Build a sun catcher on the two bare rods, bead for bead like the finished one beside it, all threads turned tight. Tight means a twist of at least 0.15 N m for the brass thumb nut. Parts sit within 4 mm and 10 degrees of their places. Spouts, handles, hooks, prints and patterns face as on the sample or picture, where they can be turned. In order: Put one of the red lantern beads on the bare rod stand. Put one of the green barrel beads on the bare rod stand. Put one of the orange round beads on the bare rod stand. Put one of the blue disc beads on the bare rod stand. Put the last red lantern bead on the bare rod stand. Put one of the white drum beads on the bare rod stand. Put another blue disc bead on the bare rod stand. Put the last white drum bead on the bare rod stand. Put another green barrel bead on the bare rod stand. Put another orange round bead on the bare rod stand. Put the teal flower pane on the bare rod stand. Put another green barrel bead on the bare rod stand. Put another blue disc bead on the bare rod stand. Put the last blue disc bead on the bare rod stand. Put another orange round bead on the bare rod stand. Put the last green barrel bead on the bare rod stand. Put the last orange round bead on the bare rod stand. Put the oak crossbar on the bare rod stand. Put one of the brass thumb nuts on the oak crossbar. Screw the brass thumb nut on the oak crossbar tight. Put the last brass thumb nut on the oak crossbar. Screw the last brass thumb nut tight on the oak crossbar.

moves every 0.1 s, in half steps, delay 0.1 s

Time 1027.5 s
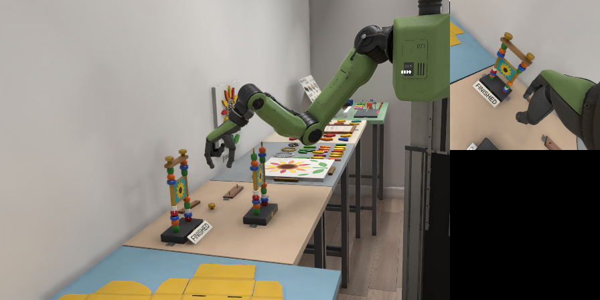C513 R490589603500600500401501515022t515522624i515573626m506544574r490540566e563574643

Rt500488502i501514502m499503521
Rt500476501i502524500m498525542
Rt500472498i504525497m499549544
Rt500479496i506518496m501557527
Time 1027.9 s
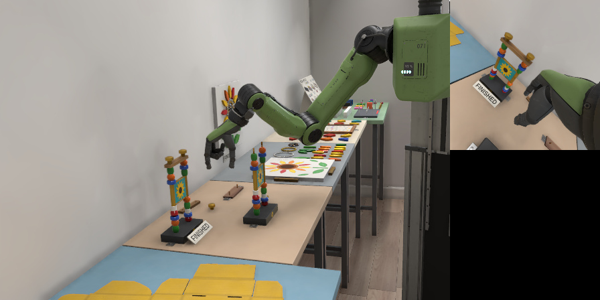C513 R490589603500600500401500515056t515504627i517592627m505556609r490540566e563574643

Rt500489497i506509498m502536508
Ri504504499m502518500
hold
hold
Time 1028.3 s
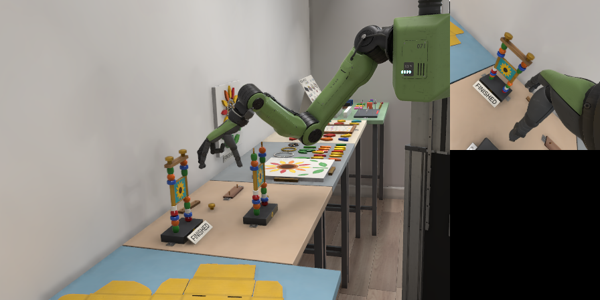C513 R490589603501600500401500515096t515488623i523605624m506604625r490540566e563574643

Rm500501500
hold
R500500500t500506501i500499500m500497500
R490508510500504500500t500516501i500491500m500489500
R476520527502510499500t500516501i501491500m500488500
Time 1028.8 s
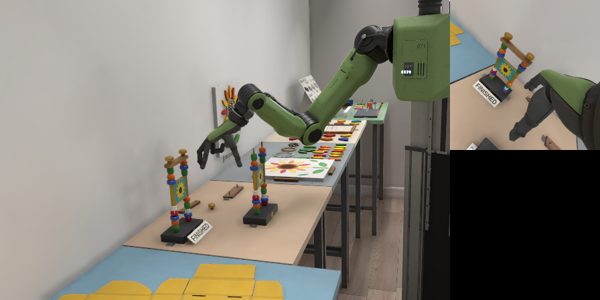C513 R489589603500600500401500516090t515495624i523599626m507602625r490540566e563574644

R460536548502516499500t500513500i501493499m500488500
R449548561503520501500t500513500i500492499m500488500
R443554571503522501500t500507500i500490500m500488500
R443554574502524499500t500507500i500489500m500488500
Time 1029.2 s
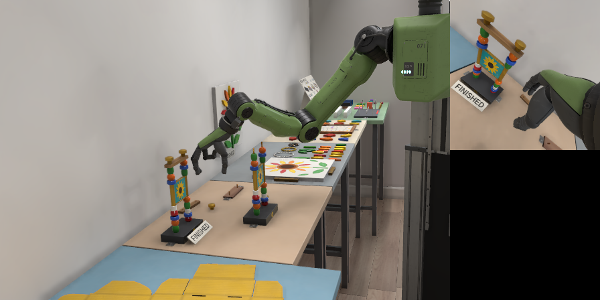C513 R480599615501600502404501528059t515512624i524586625m507585625r490540566e561571648

R443552574500524500500t500504500i500494500m500495500
R443552574499524503500i500495500m500495500
R444554575497522504500t500499500i500499500m500499500
R448556575496520505500t500504500i500497500m500496500r500500499
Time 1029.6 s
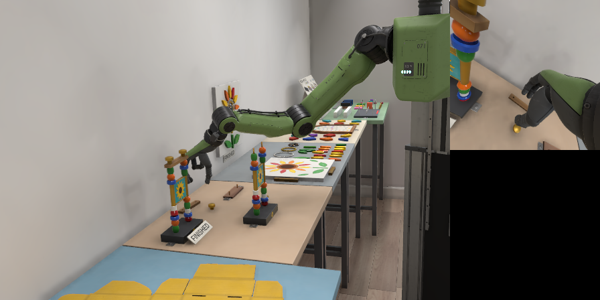C513 R468610629501600501410501544048t515515624i524579626m507578625r490540566e557567650

R457556566496514505500t500501500i500499500m500499500r500501500
R467556551497508502500t500507499i500496499m500496499r500500499
R481548531497502502500t499500500i500499500m500501500r500500501
R492538514499498503500t500499500m500501500
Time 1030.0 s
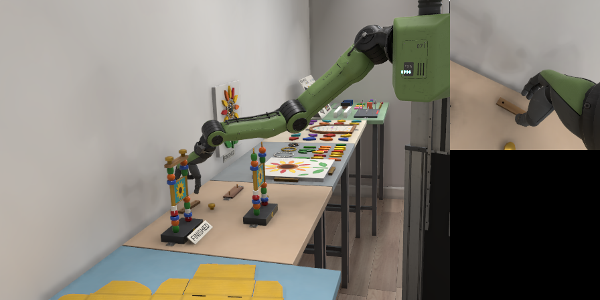C513 R460621640500600498413501550041t515519624i524576625m507575625r490540566e553563649

R500524504499496503500
hold
Rr500500499
hold
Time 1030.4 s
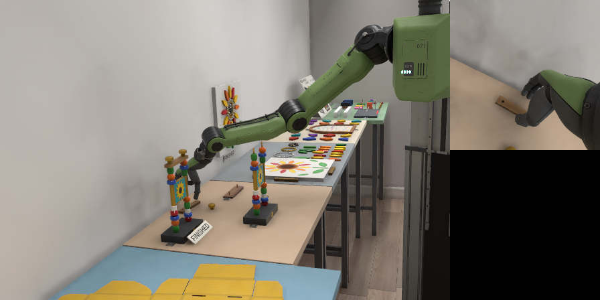C513 R460624640499600498413500549045t515517624i524577626m507577625r490540566e553563649

Rt500502500i500497500m500498500
R502508499500498500500i500498500m500499500
R503520501502494499500t500508499i500496499m500496499r500500499
R503528501502492499500t500504500i500497500m500496500r500500501
R500530500500492500500t500505500i500497500m500497500r500500499
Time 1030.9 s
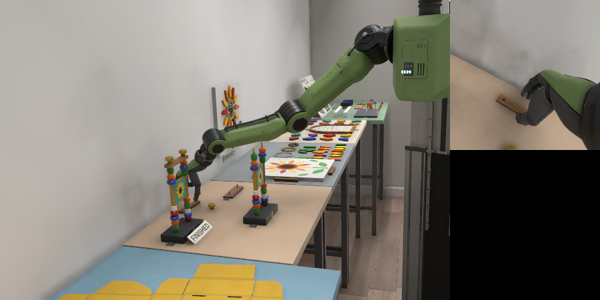C513 R460628641499600498411500546036t515522624i524573625m507573625r490540565e554564648

R502528499500494500500t500499501i500500501m500500501r500500501
R502526499500494500500t500503500i500498500m500498500r500500499
R500516500t500499500i500499500m500499500r500500501
Rt500499500
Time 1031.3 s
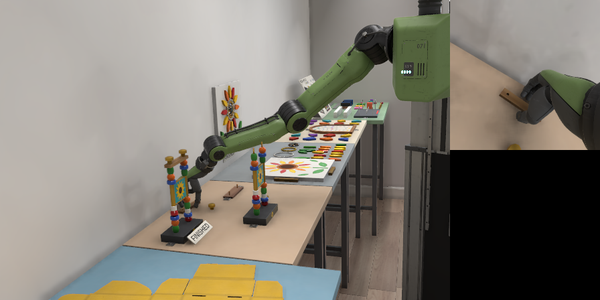C513 R460633640499600498409500542032t515524624i524571625m506571625r490540566e553563646

Ri500501500m500501500
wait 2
R500502500t500499500m500501501
R500504500i500501500
Rt500498500
hold
Rt500499500
Rm500502501
Rt500502500i500497500m500499501
Rt500505500i500495500m500496500
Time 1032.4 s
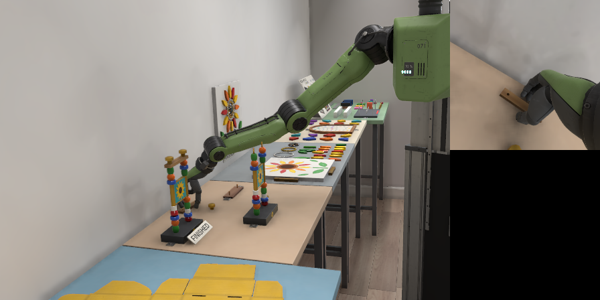C513 R460633641499600498409500542035t515522624i524572625m506571625r490540566e553563646

Ri500495500m500495500
Rt500504500i500495500m500495500
Rt500504500i500495500m500495500
Ri500495500m500495500
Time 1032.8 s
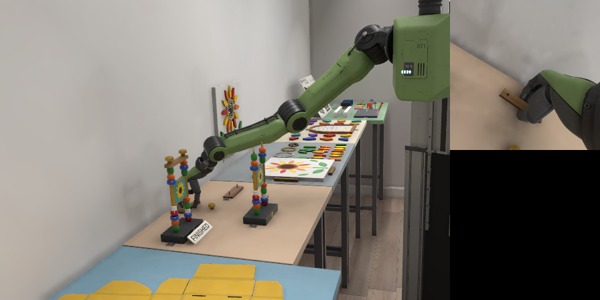C513 R460633641499600498409500542024t515527624i524565625m506567625r490540566e553563646

Rt500504500i500495500m500495500
Rt500504500i500495500m500495500
Rt500499500i500499500m500495500
Rt500499500m500495500
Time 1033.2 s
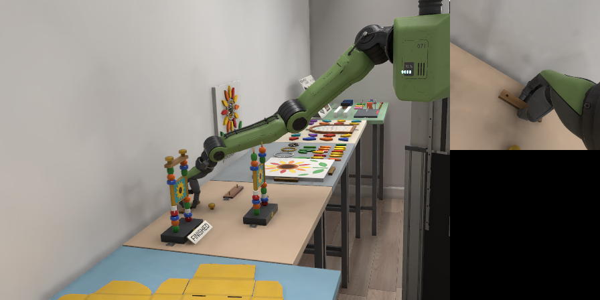C513 R460633641499600498409500542019t515528625i524562626m507561626r490540566e553563646

Rt500506499i499496499m500499499r500500499
Rt501512497i499493498m500498498r500500497
Rt501516496i499492498m499496498
Rr500500497
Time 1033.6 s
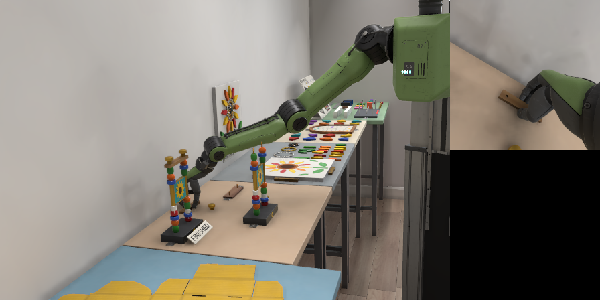C513 R460633640499600498409500542016t514530624i524560626m506561625r490540564e553563646

Rm499495498r500500497
Rm500494498r500500497
Rr500500497
hold
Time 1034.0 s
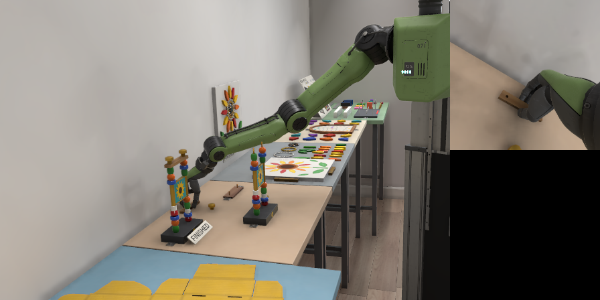C513 R460633640499600498409500542016t514530624i524560626m506561625r490540560e553563646

R500500500m500495498r500501497
R502492499500502500500
R500484500500504500500
R500476500500506500500t502513496r500501498
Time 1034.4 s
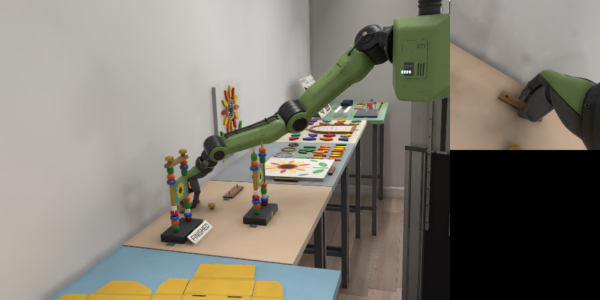C513 R461632640499600498410500543016t514530624i524560626m507561625r490541557e553564647

R500478500
R502490499500502500500
hold
hold
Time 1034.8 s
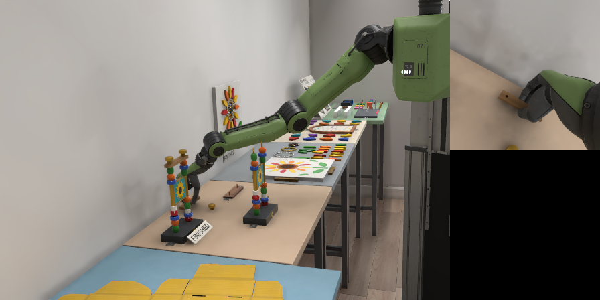C513 R461629640499600498411500545016t515530624i524560626m507561625r490542556e554564648

hold
hold
R502476495502502499500
R503450489503504496500
R506422483504504495500
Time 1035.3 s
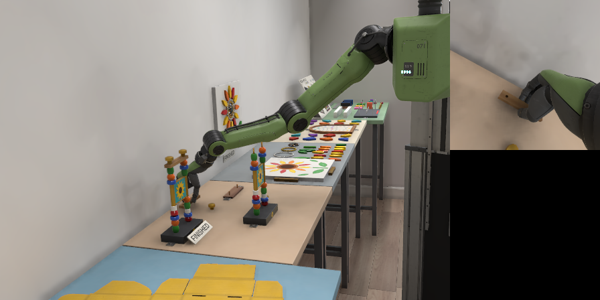C513 R461624640500600499411501546016t515530624i524560626m507561625r490542556e554564649

R510406476504504495500
R511394475505504497500
R514392476503504498500
R515392478502504499500t503513496i499492497r500501500
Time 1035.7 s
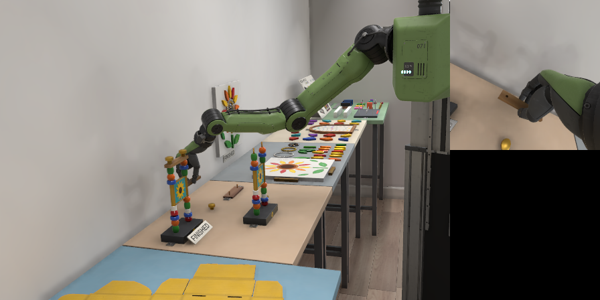C513 R463604635502600502413501549016t515530624i524560626m507561625r490542556e553562650

R517394477502504499500
R517392477500504500500
R517394477
R518394479497502502500
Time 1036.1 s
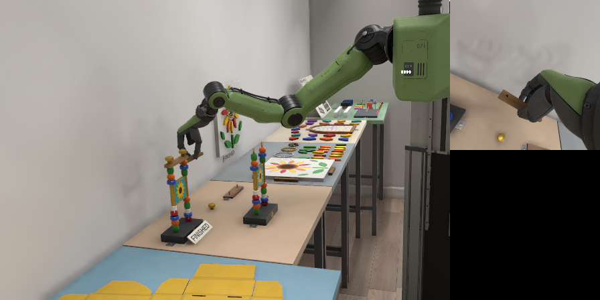C513 R467582630502600502414500551016t515530624i524560626m507561625r490543556e550558650

R519396480497502502500
R517406481497502502500
R514422485497500502500
R510444490497500502500
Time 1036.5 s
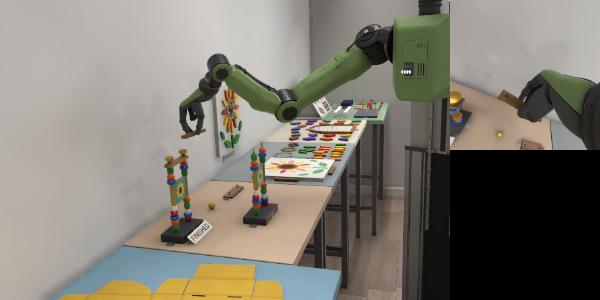C513 R470563627500600499414500552016t515530624i524560626m507561625r490543556e546553647

R508462493
R503482496
R501494497
R499500498500500500500
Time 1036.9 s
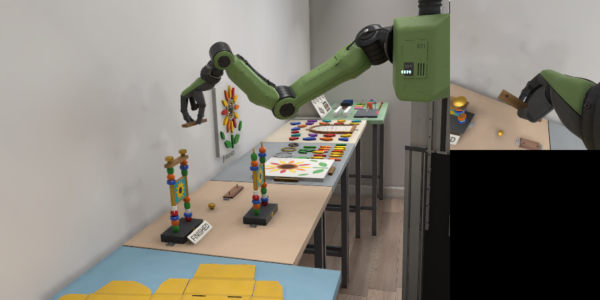C513 R471558626499600498414500552016t515530624i524560626m507561625r490543556e544551646

hold
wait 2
B500500496
B500500485
B500500469
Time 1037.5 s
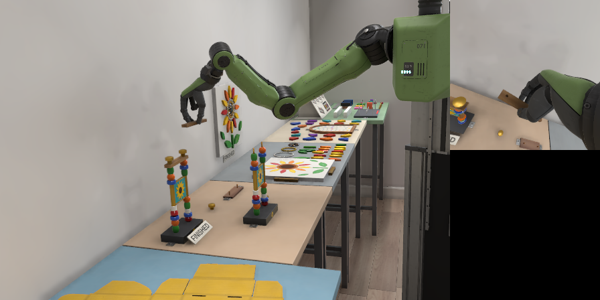C513 R471558630499600498416500554016t515530624i524560626m507561625r490543556e545551648

R502500503 B500500452
R501500506 B500500439
B500500430
B500500426
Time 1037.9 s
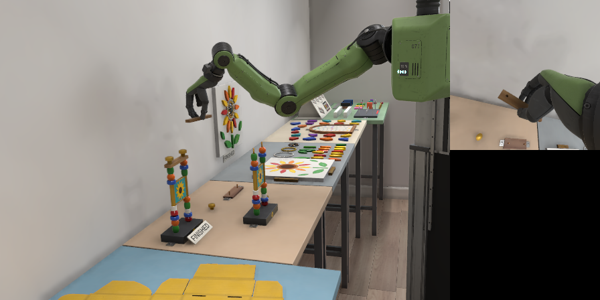C513 R475558659499600499425500566016t515530624i524560626m507561625r490543556e551551666

R500498500 B500500425
B500500430
B500500438
B500500450
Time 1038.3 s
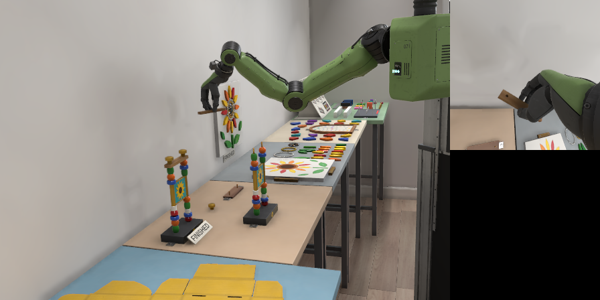C513 R487558695499600499440500580016t515530624i524560626m507561625r490543556e563551686

R500500496 B500500464
B500500481
R500500496 B496500492
R500500496 B485500493
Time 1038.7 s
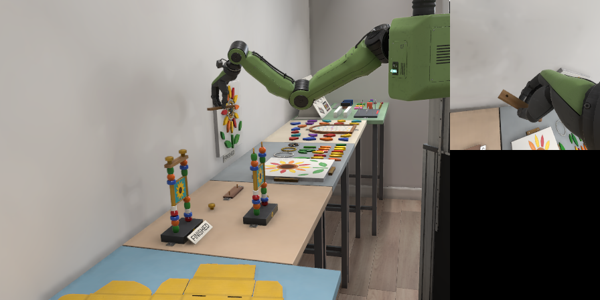C513 R493558706498600499445500584016t515530624i524560626m507561625r490543556e568551693

B470500486
B455501477
R513492507 B445502470
B439502468
